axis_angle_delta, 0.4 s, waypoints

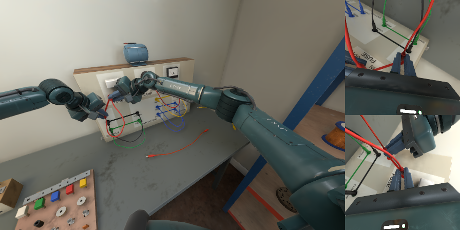R 634 126 265, 33 85 -41, -15 47 87, 10. L 616 184 192, 54 -23 -81, -28 86 -43, 10. Base. Head -14 35. Camera 115 -21 500, 79 -20 -57, -24 -97 0

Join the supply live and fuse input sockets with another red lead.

right position: 2.3 0.6 -0.1; rotation: 0.49 -0.84 -0.24 0.6; gripper: 0.0
left position: 2.4 1.0 -0.1; rotation: 0.48 -0.87 -0.09 1.5; gripper: 0.0
base: 0.0 0.0 0.0
head: -0.1 0.0
